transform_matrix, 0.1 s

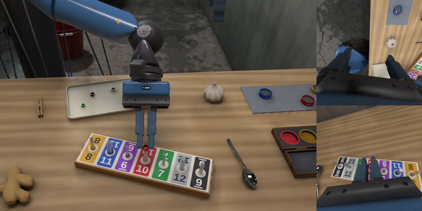R 601 -315 80, 44 -68 -59, -84 -55 0, 12. L 558 91 197, 8 -2 -100, 48 -87 6, 94. Camera 805 -637 546, -35 63 -69, 85 52 4
right matrix: 0.323 -0.838 0.440 0.601 -0.495 -0.546 -0.676 -0.315 0.807 0.001 -0.591 0.080; gripper: 0.012
left matrix: 0.873 0.482 0.081 0.558 0.485 -0.874 -0.022 0.091 0.060 0.058 -0.997 0.197; gripper: 0.094

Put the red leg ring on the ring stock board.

right matrix: 0.323 -0.838 0.440 0.602 -0.495 -0.546 -0.676 -0.315 0.807 0.001 -0.591 0.078; gripper: 0.000
left matrix: 0.873 0.482 0.081 0.558 0.485 -0.874 -0.022 0.090 0.060 0.059 -0.996 0.197
